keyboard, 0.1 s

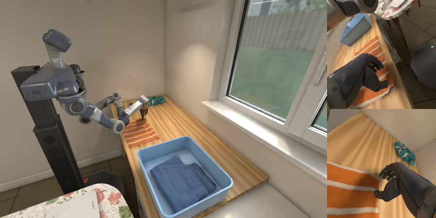R -190 691 1178, 0 100 0, -19 0 98, 46, tips 15 16 124, 21 77 125, 4 77 125, -13 78 122, -28 80 109. L -350 702 1075, 0 100 1, -51 -1 86, 41, tips 15 -20 124, 21 -75 125, 4 -76 125, -13 -74 122, -28 -77 109. Base. Camera 1542, 0 46 89, 100 0 0

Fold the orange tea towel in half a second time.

L> d1 r1 q1 z6
